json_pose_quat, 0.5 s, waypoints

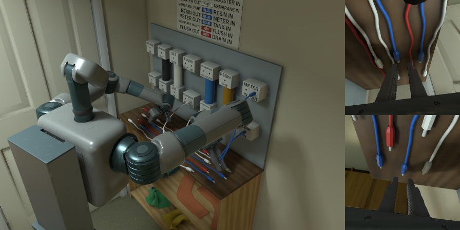R 578 -277 58, -17 -62 -76, 96 -27 0, 22. L 732 284 55, 17 62 -77, -96 28 1, 22. Base. Camera -459 -746 1042, 69 50 -52, 58 -81 -2
{"right": {"position": [0.578, -0.277, 0.058], "rotation": [0.209, 0.749, 0.565, -0.274], "gripper": 0.022}, "left": {"position": [0.732, 0.284, 0.055], "rotation": [0.269, -0.562, 0.754, 0.209], "gripper": 0.022}, "base": [0.000, 0.000, 0.000]}

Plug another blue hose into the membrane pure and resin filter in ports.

{"right": {"position": [0.580, -0.277, 0.057], "rotation": [0.209, 0.750, 0.564, -0.274]}, "left": {"position": [0.742, 0.282, 0.054], "rotation": [0.272, -0.563, 0.753, 0.207]}}
